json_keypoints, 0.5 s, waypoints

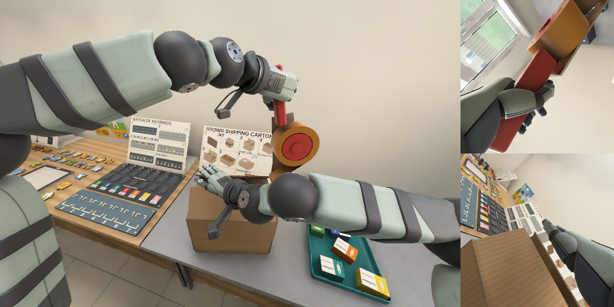R 429 169 245, 28 32 -90, 58 70 43, 24, tips 46 87 62, 22 120 82, 3 129 86, -15 122 82. L 572 34 510, 98 2 -21, 2 98 18, 0, tips 52 -52 85, 17 -29 91, 4 -22 68, -6 -18 66. Base. Head 17 32. Camera 140 28 587, 81 25 -53, 30 -95 0
{"right": {"points": [395.4, 130.3, 353.5, 415.8, 153.6, 235.4, 441.4, 184.6, 254.4], "thumb": [46.4, 87.2, 62.2], "index": [22.2, 120.0, 81.7], "middle": [3.5, 128.6, 85.9], "ring": [-14.6, 121.6, 82.4]}, "left": {"points": [454.3, 32.0, 535.4, 571.9, 43.7, 512.2, 571.4, 24.1, 508.7], "thumb": [52.2, -51.8, 85.2], "index": [16.9, -29.2, 90.5], "middle": [4.2, -21.8, 67.8], "ring": [-6.5, -18.0, 65.7]}, "base": [0.0, 0.0, 0.000], "head": [0.304, 0.558]}

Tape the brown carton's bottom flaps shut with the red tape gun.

{"right": {"points": [432.4, 223.1, 337.2, 451.4, 247.8, 219.2, 476.0, 279.8, 238.3], "index": [22.4, 120.1, 82.2], "middle": [3.5, 128.8, 85.7], "ring": [-14.7, 121.7, 82.2]}, "left": {"points": [472.8, -34.0, 513.0, 589.8, -18.6, 489.2, 589.5, -37.8, 483.5], "thumb": [49.6, -62.7, 77.6], "index": [16.9, -29.1, 90.7], "middle": [3.6, -21.5, 62.7], "ring": [-7.2, -17.8, 59.1]}, "base": [0.0, -0.2, 0.000]}
